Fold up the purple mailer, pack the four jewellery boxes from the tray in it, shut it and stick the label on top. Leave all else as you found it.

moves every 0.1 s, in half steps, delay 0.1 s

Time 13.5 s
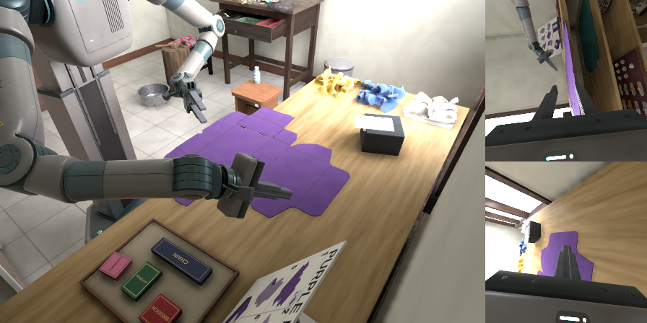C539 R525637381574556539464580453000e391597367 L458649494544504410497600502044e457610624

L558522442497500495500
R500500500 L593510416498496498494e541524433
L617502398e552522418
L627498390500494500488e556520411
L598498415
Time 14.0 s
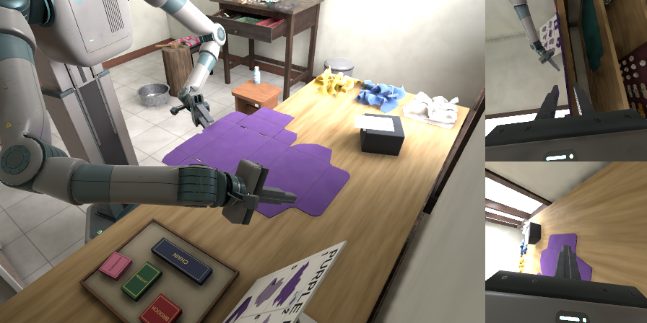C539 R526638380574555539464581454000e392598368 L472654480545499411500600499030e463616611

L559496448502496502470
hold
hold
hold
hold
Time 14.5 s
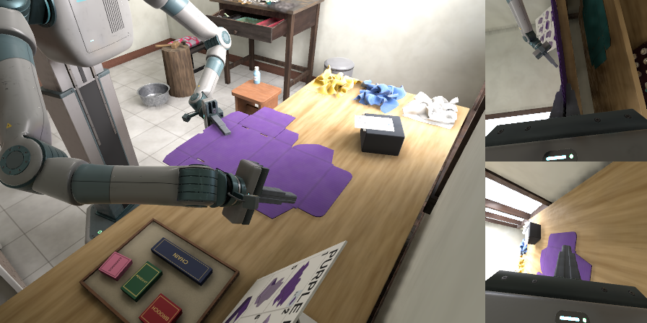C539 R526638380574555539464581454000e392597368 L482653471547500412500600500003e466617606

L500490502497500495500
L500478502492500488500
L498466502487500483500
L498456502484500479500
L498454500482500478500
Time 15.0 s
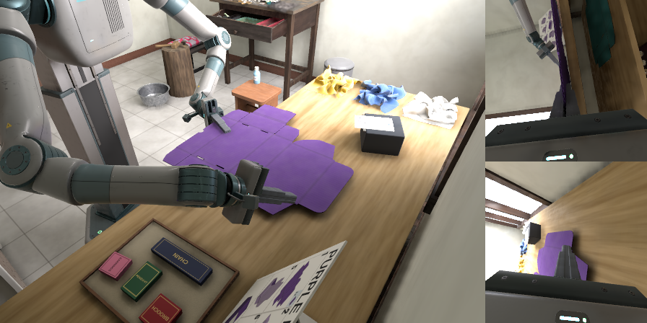C539 R526638380574555539464581454000e392597368 L482650471546493412507600495004e466617605

R500498502 L498456500482500478500
R511498516 L498468500
R524498535 L498480502492500490500
R534496547
R534496547
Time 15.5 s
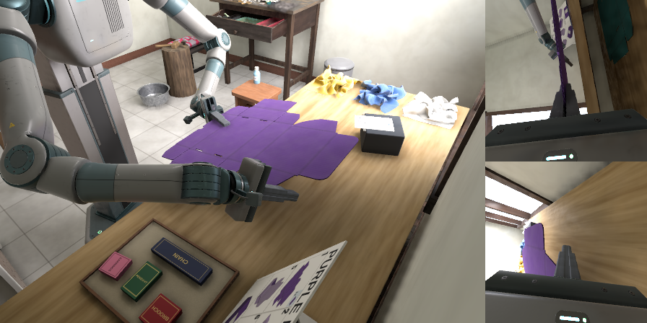C539 R529638383574555539464581454000e395598369 L483644471546481413516598488003e465618604

R525498539
hold
R504502521
hold
R499502516
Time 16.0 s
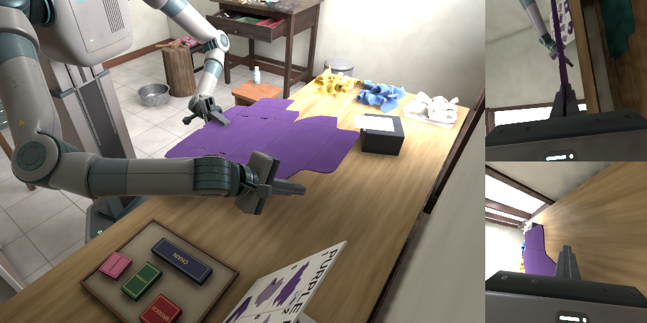C539 R533637386574554539464582454000e398597371 L482644473549481415516598487003e464619605

hold
L498494487
L498502487504510503500
R499500518 L498514487508508510500
R496486522498498502500 L498526487513508515500
R491464525495498505500 L496534489517508519500
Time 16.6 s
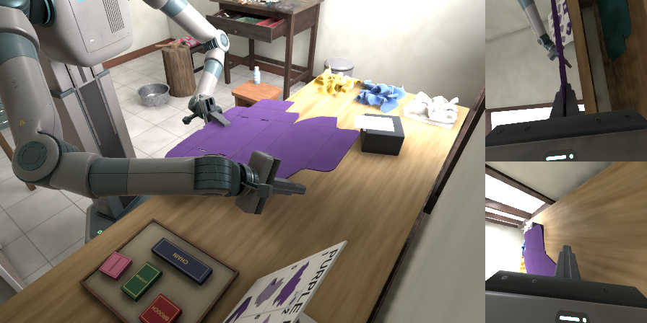C539 R533637387574555540464582454000e398597371 L482647472550486414512599490003e464619605

R485444528494496511500 L496538489517510519500e520484502
R481430527493496515500 L496538491517510519500
R474418532492494519500 L497530493
R467410534490492522500 L498516498511504508500
R455398544489490526500 L496508497
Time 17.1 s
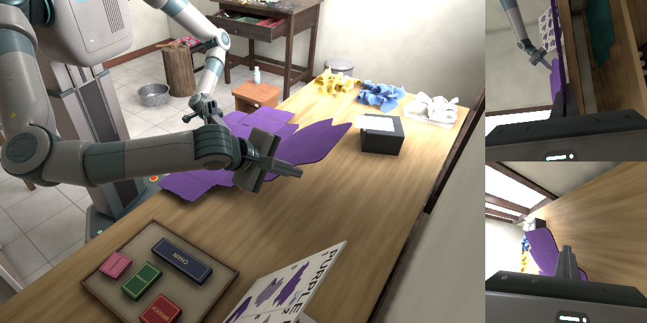C539 R529624393566563540458575449000e399588365 L483653471548496413502600497003e465618605

R443388554490488529500
R426386565492484529500
R412388575492482529500
R395396590494480529500
R381406601495482527500
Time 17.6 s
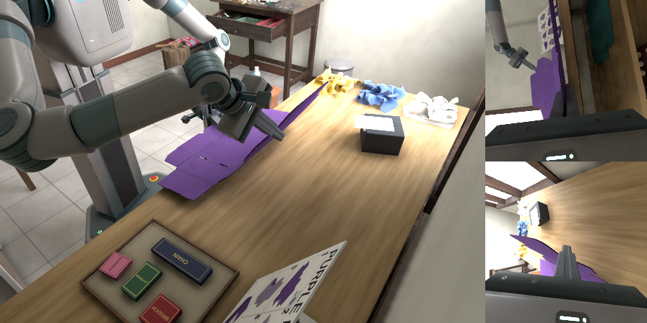C539 R515604405549577541450563440000e402573360 L482653471549497413500600497004e465619605

R364422612495482526500
R351440620494484523500
R351464620495488524500
R356486613497492524500
R366506607501494525500
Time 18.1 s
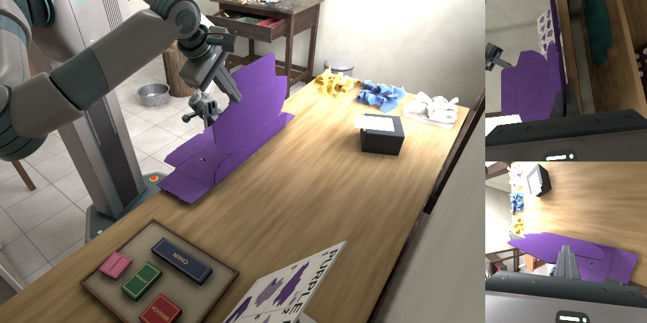C539 R488593428533585541446552434000e400565357 L482653471547499412501600499003e466617605

R371522601503496525500
R373540598504498523500
R376556594504498521500
R383570590505498517500
R392580583505498515500
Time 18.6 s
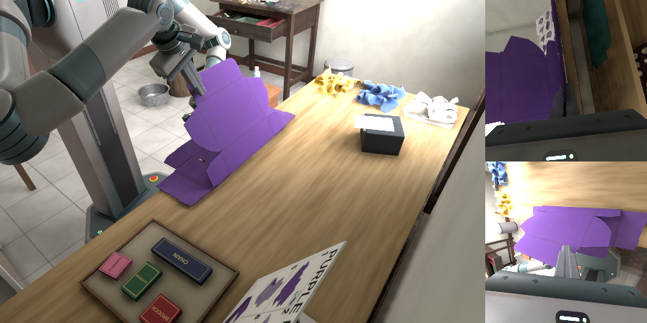C539 R464601447520588543440545434000e399570358 L482654471546499411501600500003e466617606

R407582570504498513500
R426578555
R450556537
hold
R503490496498498500500
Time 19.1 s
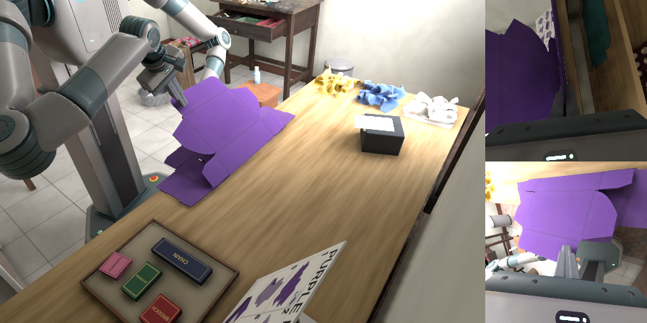C539 R451615457515589544438543434000e396580360 L482653471546499411501600500003e466617606

R532452473498500498500
R565422449497500493500
R589406429498500489500 L498498502500500502500
R606408414496500487500
R616416406495500483500
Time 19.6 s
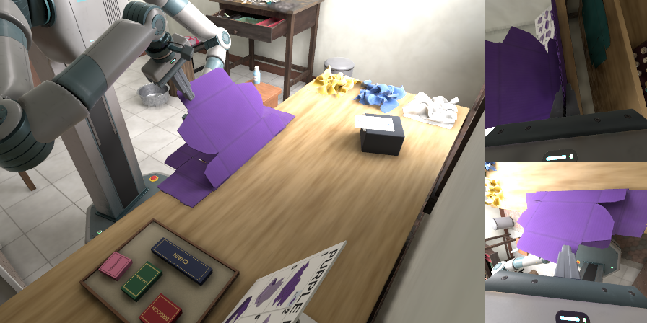C539 R463602447518589543440545433000e399571358 L482654471547500412500600500003e466617606

R623434401496502481500
R626450396496502479500 L500498500498500500500
R631472391496502477500
R634490385497502475500
R634512385496500477500 L498496500
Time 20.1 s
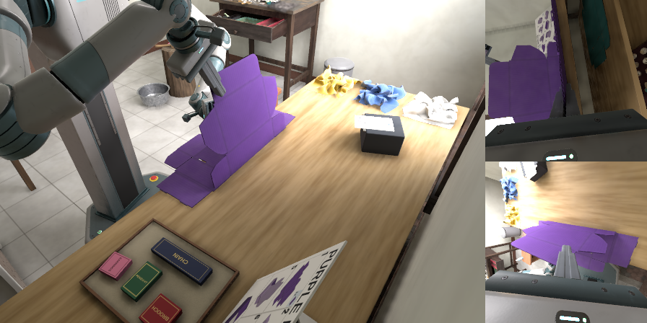C539 R489593427530586541447551433000e401566358 L482654471547500412500600500003e466617606

R628530384498500477500
R597530386
R558522387
R497510389
R445504394
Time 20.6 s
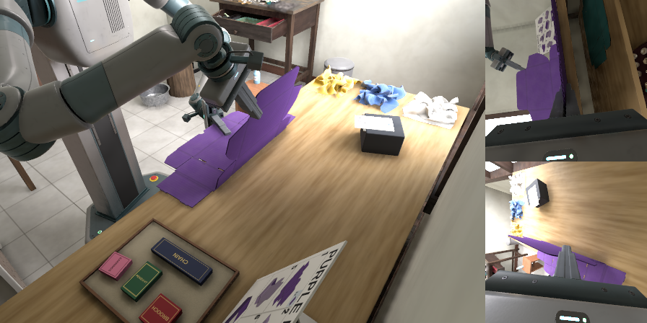C539 R506597404538583541452555432000e401567358 L482654471547500412500600500003e466617606

R432500420498502498500
R450498452
hold
hold
hold
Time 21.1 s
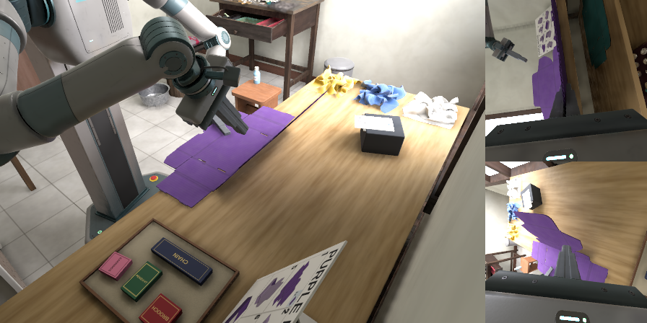C539 R498597394539583540452556432000e391567354 L482654471547500412500600500003e466617606

hold
hold
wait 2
R498498502
hold
hold
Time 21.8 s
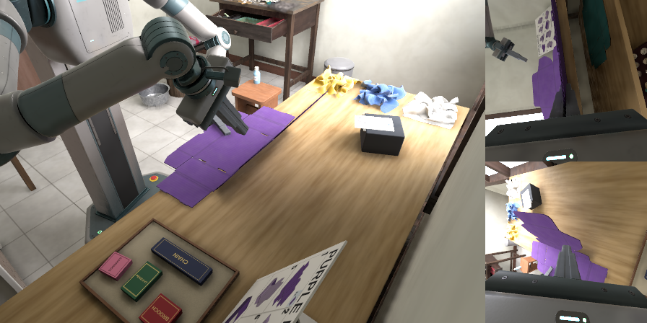C539 R497597394539583540452555432000e391567354 L482654471547500412500600500003e466617606

L498498502500500500514
hold
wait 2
L493498507500502500500
L478498518500506500500
R498498502 L459498533500512500500
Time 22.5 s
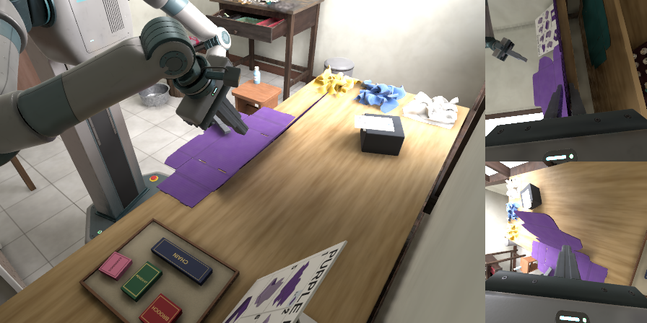C539 R497597394539583540452555432000e391567354 L482653471546500411499600500017e466617607

R498498502 L442500546500520500500
L440498546500522500500
L457498533500518500500
L477498516498510500483
hold
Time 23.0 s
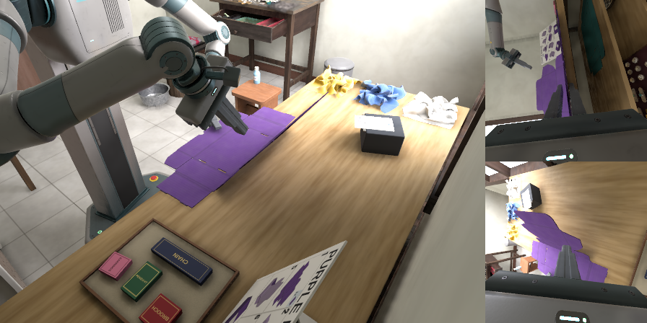C539 R497597394539583540452555432000e391567354 L472654479536501407499600501017e465612614

hold
hold
hold
Le487506506
Le471514513
Le458520518
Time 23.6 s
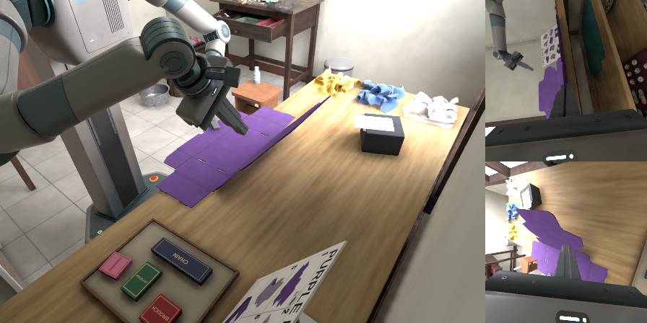C539 R497597394539583540452555432000e391567354 L472654479535500406500600500003e464612615

L498498502e450524519
Le448526518
Le446526518
R496498501 L500498502500500500500e446526516
R483502503500500502500 L500496502507498507500e454516518
